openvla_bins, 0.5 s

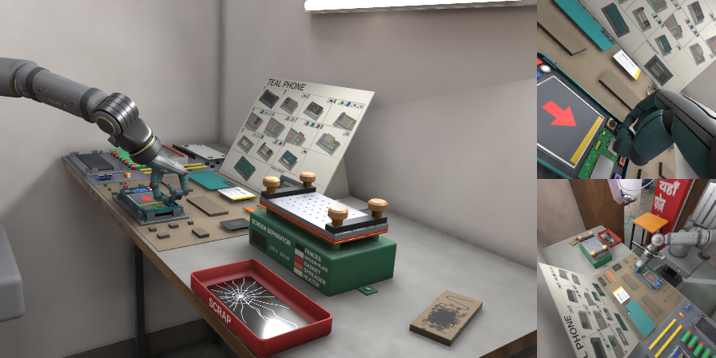R -202 50 1024, -5 96 26, 89 -8 46, 0, tips 14 31 91, 16 44 92, 5 36 62. Base. Camera 353, 4 -96 -26

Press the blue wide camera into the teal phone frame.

128 136 130 129 105 121 0 128 131 126 129 125 126 128 128 127 128 128 128
